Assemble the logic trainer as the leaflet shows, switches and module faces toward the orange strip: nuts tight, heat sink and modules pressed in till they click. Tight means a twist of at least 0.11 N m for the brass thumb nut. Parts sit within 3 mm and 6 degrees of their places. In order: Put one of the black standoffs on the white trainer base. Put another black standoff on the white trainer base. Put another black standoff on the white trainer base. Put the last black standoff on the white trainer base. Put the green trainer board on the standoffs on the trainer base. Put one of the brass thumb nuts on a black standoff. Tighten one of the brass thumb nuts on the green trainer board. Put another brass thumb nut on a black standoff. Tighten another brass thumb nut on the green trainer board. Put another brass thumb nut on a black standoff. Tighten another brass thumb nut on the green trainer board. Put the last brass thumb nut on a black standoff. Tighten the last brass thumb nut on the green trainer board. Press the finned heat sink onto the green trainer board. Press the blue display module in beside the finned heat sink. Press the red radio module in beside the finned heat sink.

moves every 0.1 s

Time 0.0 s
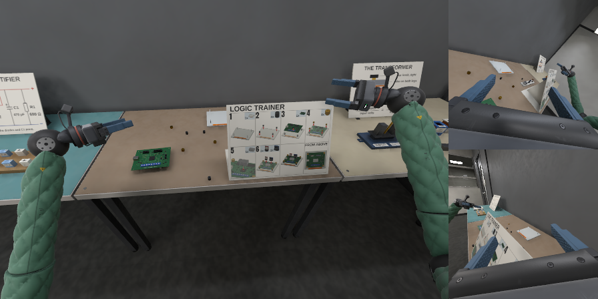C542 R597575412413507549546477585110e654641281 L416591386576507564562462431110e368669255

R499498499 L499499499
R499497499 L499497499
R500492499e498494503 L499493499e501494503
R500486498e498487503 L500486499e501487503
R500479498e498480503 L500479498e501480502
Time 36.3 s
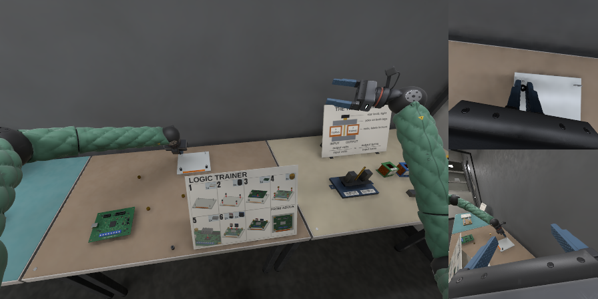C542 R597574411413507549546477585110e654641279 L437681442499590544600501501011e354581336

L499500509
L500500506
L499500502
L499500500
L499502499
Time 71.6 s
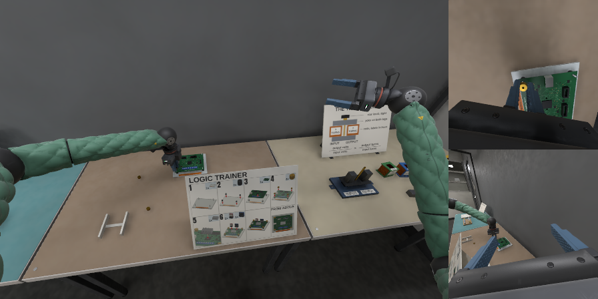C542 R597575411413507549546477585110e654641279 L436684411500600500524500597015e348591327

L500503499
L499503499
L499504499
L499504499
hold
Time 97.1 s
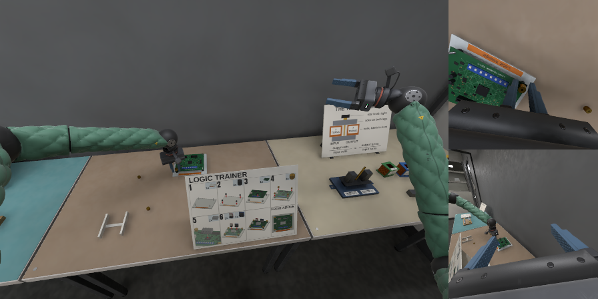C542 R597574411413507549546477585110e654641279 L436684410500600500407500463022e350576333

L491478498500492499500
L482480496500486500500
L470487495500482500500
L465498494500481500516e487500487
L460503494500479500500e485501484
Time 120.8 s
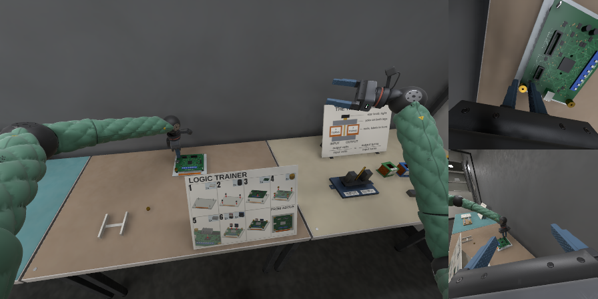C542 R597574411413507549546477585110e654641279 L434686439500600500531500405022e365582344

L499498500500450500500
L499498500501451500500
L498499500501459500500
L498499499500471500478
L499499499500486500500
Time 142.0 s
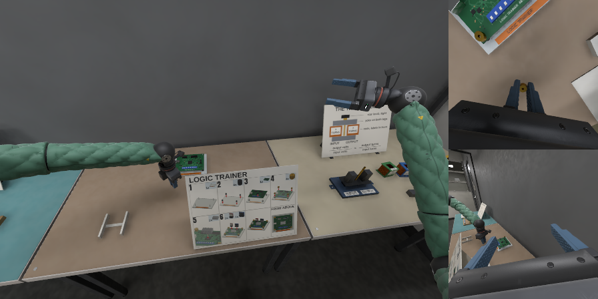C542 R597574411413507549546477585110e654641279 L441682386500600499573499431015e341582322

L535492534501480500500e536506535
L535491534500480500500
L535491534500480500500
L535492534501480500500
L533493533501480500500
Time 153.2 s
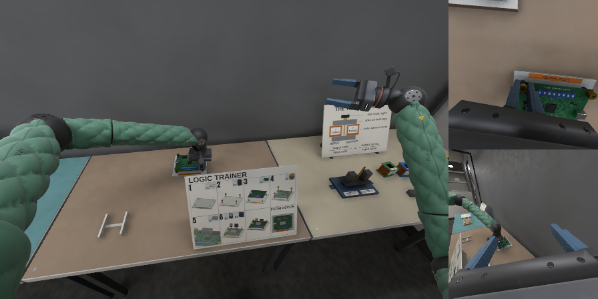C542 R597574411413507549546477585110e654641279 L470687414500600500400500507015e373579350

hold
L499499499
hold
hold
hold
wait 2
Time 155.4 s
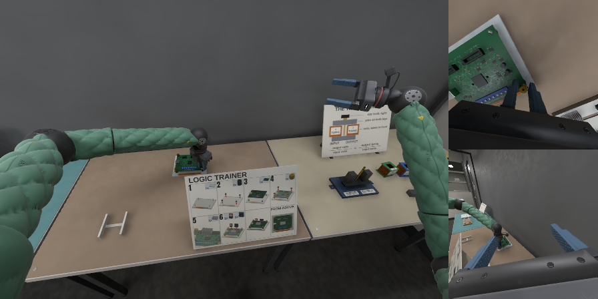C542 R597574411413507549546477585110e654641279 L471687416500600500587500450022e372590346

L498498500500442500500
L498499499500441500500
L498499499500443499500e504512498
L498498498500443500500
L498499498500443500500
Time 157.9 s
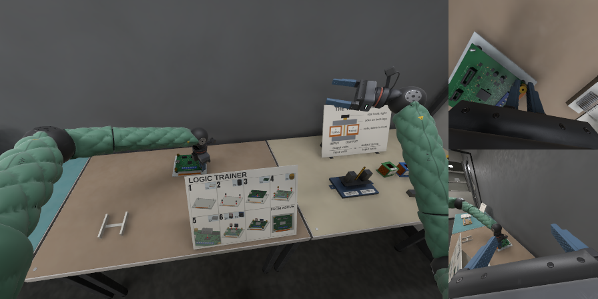C542 R597575411413507549546477585110e654641279 L471687415500600500544500410015e372588347

L499498498500557500500
L498498498501558500500
L498498498501558500500
L498498498501558500500
L498498499500558500500e508493506
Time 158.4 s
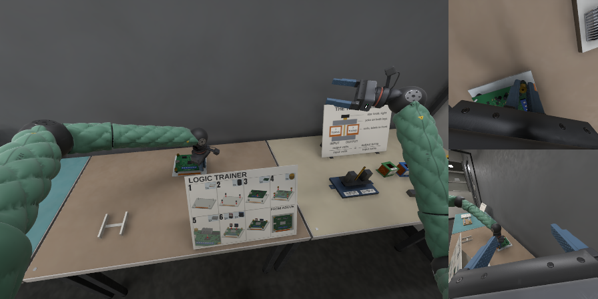C542 R596574411413507549546477585110e654641279 L471687414501600500446501416015e373583348

L497498499500558501500
L497498499501558501500
L498498499501556500500
L498498499500545500500
L498498499500532500510
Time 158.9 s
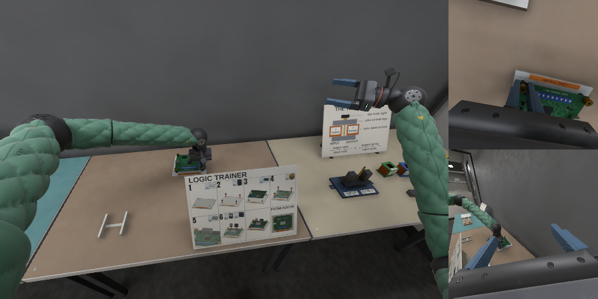C542 R597575411413507549546477585110e654641279 L470687414500600500400500497015e373579350

L499498499500516500507
hold
L499499499
hold
hold
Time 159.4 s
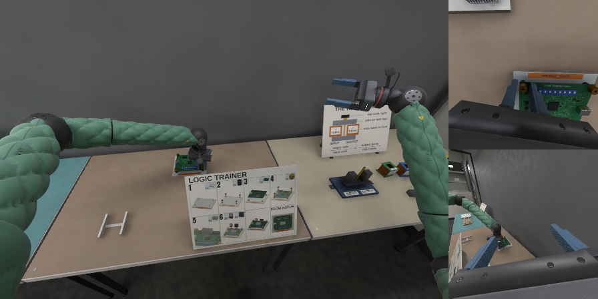C542 R597574411413507549546477585110e654641279 L470687414500600500401500511022e373579350

hold
hold
L500499499500480500500e507504503
L500499499500460500500
L500498499500447500500
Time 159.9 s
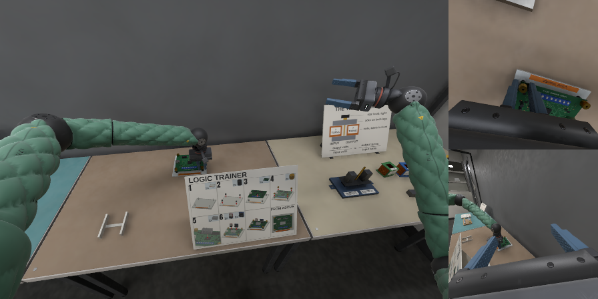C542 R597575411413507549546477585110e654641279 L470687414500600500403500475022e374579350

L500498499500445500500
L501498500500443500500
L500499500500441500500e506510501
L500499500500442500500
L499499500500442500500
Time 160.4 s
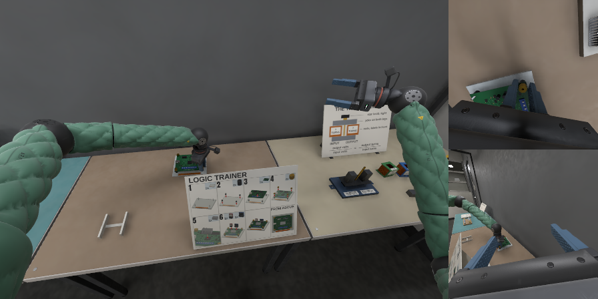C542 R597575411413507549546477585110e654641279 L471687415500600500471500404022e373583349

L499499500501443500500
L499498500501442500500e504510500
L499499500500443499500
L499498501500442499500
L499499500500441500500
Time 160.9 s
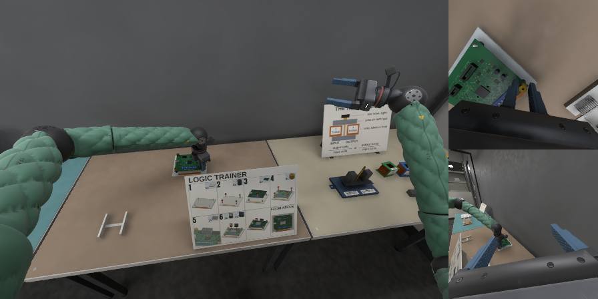C542 R597574411413507549546477585110e654641279 L471686416500600500567500426022e372588347

L499499500500442500500e506511500
L498499499500441500500
L498498500500442500500
L498499499500441500500
L498499499500443500500e505512499
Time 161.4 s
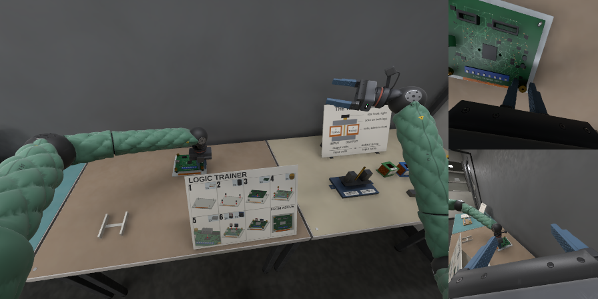C542 R597574411413507549546477585110e654641279 L470687416500600500598500519022e371593345

L498499498500442500500
L498498498500441500500
L498499498500442500500
L498498499500444500500e505513498
L499500498500455500500
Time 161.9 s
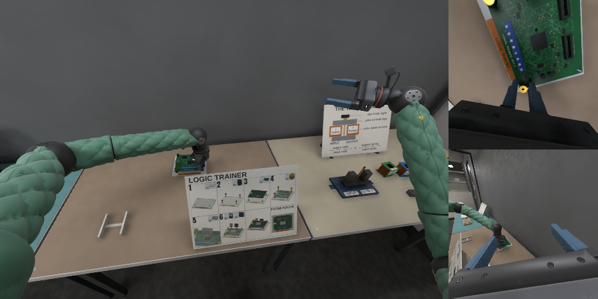C542 R597574411413507549546477585110e654641279 L470687415500600500536500593022e371598342

L499499498500468500478
L499499498500484500500
L499498499500499500500
L499498500500520500500
L500498500500539500500e507493507
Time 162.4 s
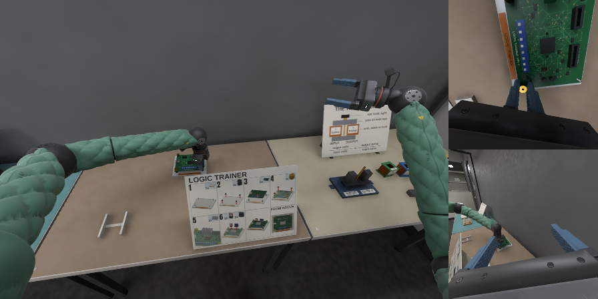C542 R597574411413507549546477585110e654641279 L470687415500600500533500594015e371600342

L500498500500550500500
L500498500500556500500
L500498500500557500500e507490508
L501498499501559500500
L501498499501559500500
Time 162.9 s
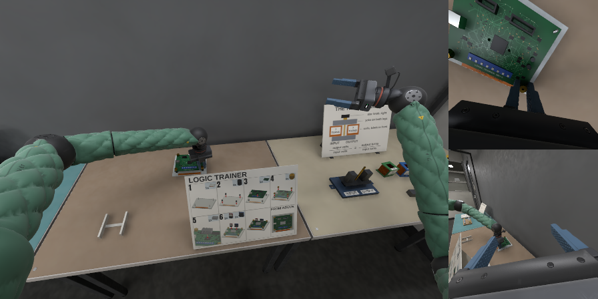C542 R597574411413507549546477585110e654641279 L470687416500600500597500524015e371593345

L501498499500558500500
L501498499500559500500
L501498498500559500500e508492507
L500498498500558500500
L500498498500558500500
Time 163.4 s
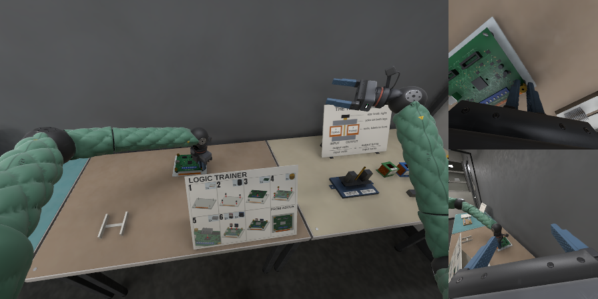C542 R597574411413507549546477585110e654641279 L471687415500600500569500428015e372589347

L500498498500558500500
L499498498500558500500e507493506
L499498498500558500500
L499498498500558500500
L498498498500558500500
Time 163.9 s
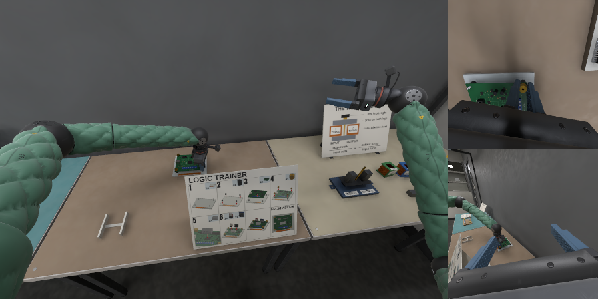C542 R597574411413507549546477585110e654641279 L471687415500600500473500404015e373584348

L498498498500557500500e507494505
L498498498500558500500
L498498498501558500500
L498498498501558500500
L497498499500556500500e507495505
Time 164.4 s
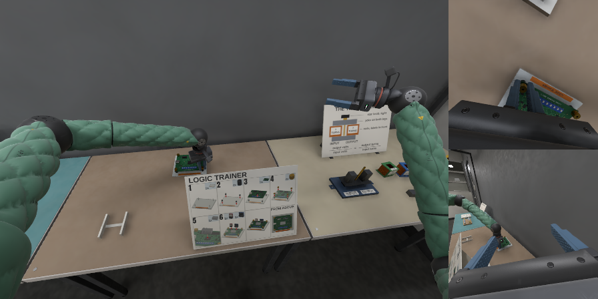C542 R597575411413507549546477585110e654641279 L471687414500600500404500473015e373581349

L498498499500546500500
L498498500500532500510
L498499499500517500507
L499498499500505500500
hold
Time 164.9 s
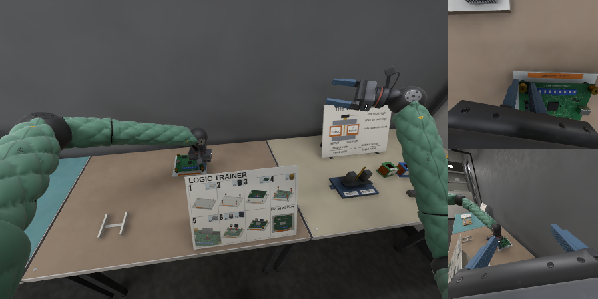C542 R597575411413507549546477585110e654641279 L470687414500600500401500511022e373578350

hold
hold
L499499499
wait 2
L499499499500480500500
L500499499500460500500
L500499499500448500500
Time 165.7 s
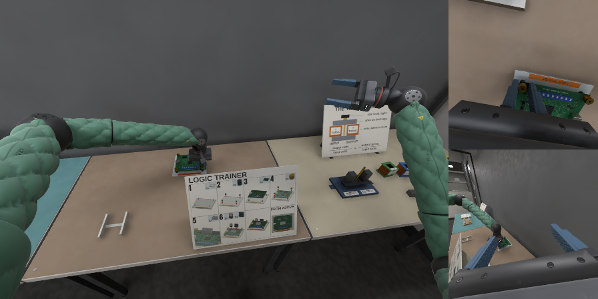C542 R597575411413507549546477585110e654641279 L470687414500600500401500485022e373580350

L500498499500444500500e505509501
L500498500500442500500
L501498500500441500500
L500499500500442500500
L499499500500442500500e505510500
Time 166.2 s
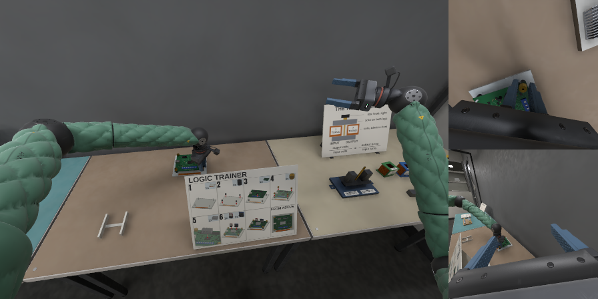C542 R597574411413507549546477585110e654641279 L471686415500600500462500408022e373583349

L499499500500443500500
L500498501501442500500
L499499500501443500500
L499499500500441499500e504513499
L498499500500442499500
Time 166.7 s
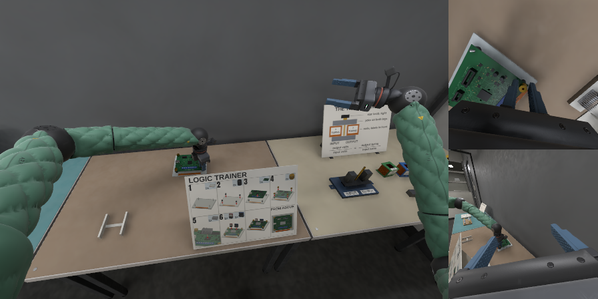C542 R597575411413507549546477585110e654641279 L471687415500600500559500420022e372588347

L498499500500442500500
L498499499500443500500
L499498499500442500500e506512500
L498498499500442500500
L498499499500441500500
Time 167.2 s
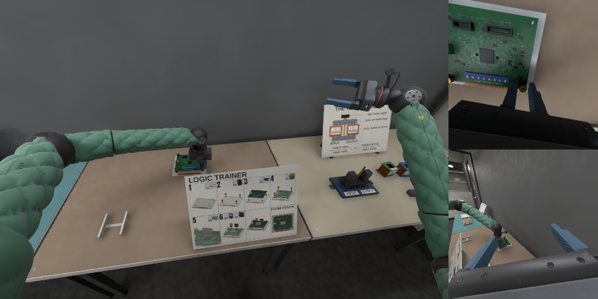C542 R597574411413507549546477585110e654641279 L470686416500600500600500510022e371592345

L498499498500442500500e505512499
L498499498500441500500
L498499499500442500500
L498499498500444500500
L499498498500455500500e505510499
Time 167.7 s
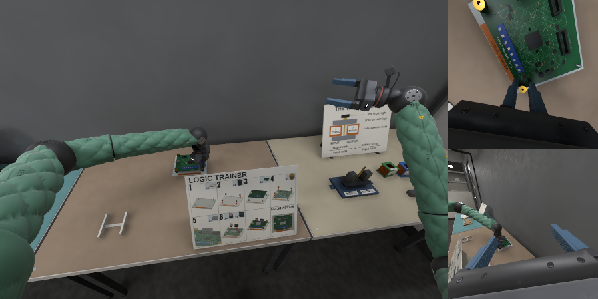C542 R597574411413507549546477585110e654641279 L470686415500600500544500590022e371598342

L499499498500467500478
L499499499500484500500
L499499499500498500500
L499499500500519500500
L500499500500537500500
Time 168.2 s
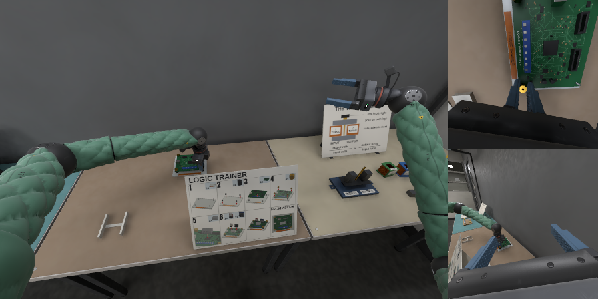C542 R597574411413507549546477585110e654641279 L470687415500600500526500597015e371599342

L500499500500548500500
L500499500500554500500e507490508
L500499500500555500500
L500499499500555500500
L500499499501555500500
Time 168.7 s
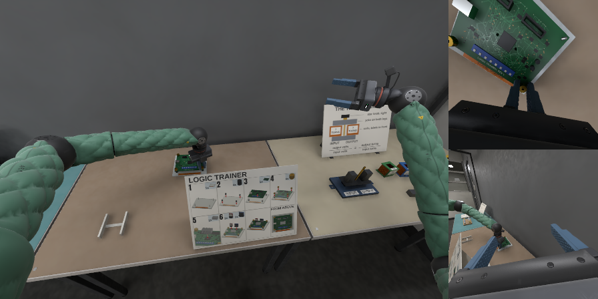C542 R597574411413507549546477585110e654641279 L470686416500600500592500539015e371594345

L500499499501556500500
L500499498500555500500e508492507
L500499498500556500500
L500499498500555500500
L500499498500556500500
